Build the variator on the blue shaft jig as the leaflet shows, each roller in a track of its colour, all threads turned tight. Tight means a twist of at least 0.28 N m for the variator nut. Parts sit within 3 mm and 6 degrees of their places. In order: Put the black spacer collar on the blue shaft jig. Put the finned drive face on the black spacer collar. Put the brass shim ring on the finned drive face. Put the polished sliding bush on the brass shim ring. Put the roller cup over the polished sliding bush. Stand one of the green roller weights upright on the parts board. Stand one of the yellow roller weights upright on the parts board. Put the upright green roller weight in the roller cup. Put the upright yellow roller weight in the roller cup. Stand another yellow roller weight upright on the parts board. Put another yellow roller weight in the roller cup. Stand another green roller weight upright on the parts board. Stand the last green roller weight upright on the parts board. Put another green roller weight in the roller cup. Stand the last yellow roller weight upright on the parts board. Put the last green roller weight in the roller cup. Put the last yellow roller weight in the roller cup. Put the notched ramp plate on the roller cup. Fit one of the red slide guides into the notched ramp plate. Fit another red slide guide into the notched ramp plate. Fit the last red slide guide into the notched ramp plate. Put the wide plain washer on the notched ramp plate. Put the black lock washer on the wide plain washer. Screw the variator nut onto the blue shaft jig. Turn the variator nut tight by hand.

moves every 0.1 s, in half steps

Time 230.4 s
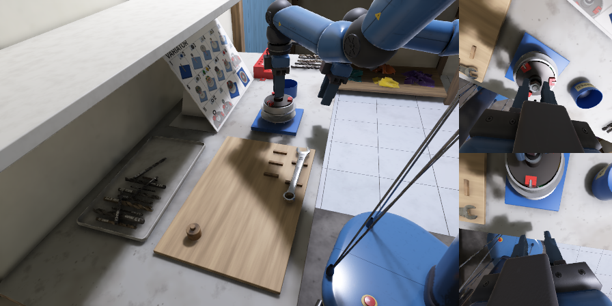C539 R565614456474597501504500600036e656561429 L531608463500600500489500599027e563546390

L500500500500382500500
L501500498500384500500
L501500498502384501500
L500500500502384501500
L500500500500384500500
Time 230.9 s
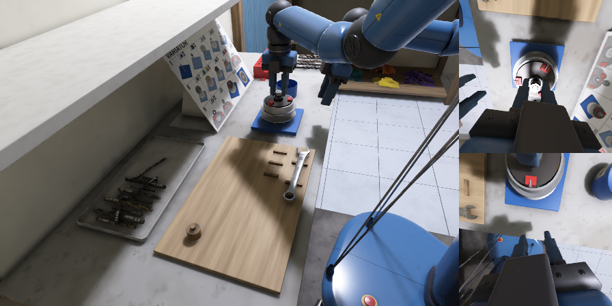C539 R565614456474597501504500600036e656561429 L531608463500600500411500545027e563547390

L500498500500390500500
L500498500500432500500
L500500500500476500500
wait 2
L500498500500500500484
hold
